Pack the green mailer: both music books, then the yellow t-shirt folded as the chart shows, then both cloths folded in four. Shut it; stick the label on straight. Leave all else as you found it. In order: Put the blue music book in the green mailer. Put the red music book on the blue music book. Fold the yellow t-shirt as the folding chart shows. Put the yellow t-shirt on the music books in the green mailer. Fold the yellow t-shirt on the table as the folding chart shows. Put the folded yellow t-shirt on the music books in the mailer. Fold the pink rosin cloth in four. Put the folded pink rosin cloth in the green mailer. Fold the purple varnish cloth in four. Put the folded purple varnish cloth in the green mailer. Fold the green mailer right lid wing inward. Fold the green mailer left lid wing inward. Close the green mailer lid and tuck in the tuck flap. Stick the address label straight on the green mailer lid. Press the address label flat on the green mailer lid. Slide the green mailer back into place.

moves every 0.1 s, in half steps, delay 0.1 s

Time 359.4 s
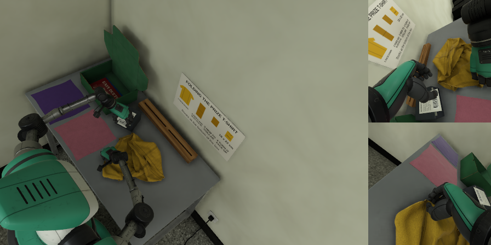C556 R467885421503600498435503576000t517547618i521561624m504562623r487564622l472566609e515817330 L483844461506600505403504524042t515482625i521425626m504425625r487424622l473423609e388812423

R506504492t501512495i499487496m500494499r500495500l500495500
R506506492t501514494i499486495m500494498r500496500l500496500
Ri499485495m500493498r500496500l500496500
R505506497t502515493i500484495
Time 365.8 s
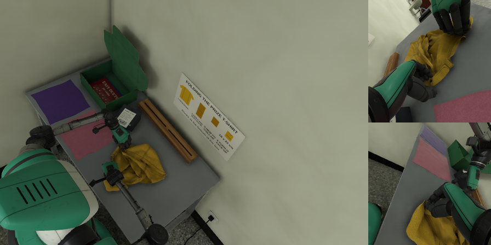C556 R470881400500600500461500592000t518548621i516560626m503553624r487550622l472552610e531822311 L483883448503600503422501563032t515477624i521430625m504430625r487429622l473428609e397825417

L504502495t500499500i500501500r500505500l500504500
L505502494t501492498i500505499m500503499l500503500
L505502494t500499500i500501500m500502500l500502500
L505502497t500497501i500503501m500504501r500505500l500505500
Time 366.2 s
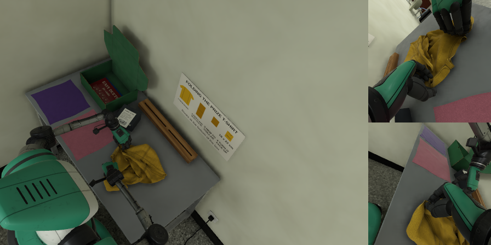C556 R470881400500600500461500592000t518548621i516560626m503553624r487550622l472552610e531822311 L484884447503600503422501563023t516471623i521434625m504433624r487435622l473433609e398825417

L505502497m500503501
L504502495t500495500i500503500m500504500r500506500l500505500
L504504495t500494500i500505500m500505500l500504500
Lt500494499r500506500l500505500
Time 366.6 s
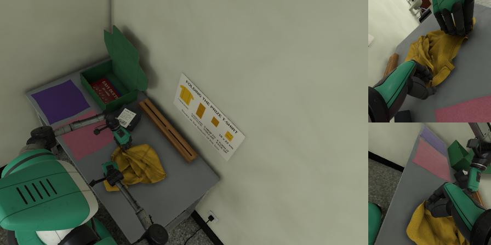C556 R470881400500600500461500592000t518548621i516560626m503553624r487550622l472552610e531822311 L485884446503600503422501563014t515468624i521439625m504438625r487441622l473438609e398825417

L501504498t500495500i500503501m500504501r500506500l500505500
Lt499495500i500504500m500505500r500506499l500505500
Li500505500m500505500r500506499l500505500
Lt500495500i500505500m500506500r500506500l500505500
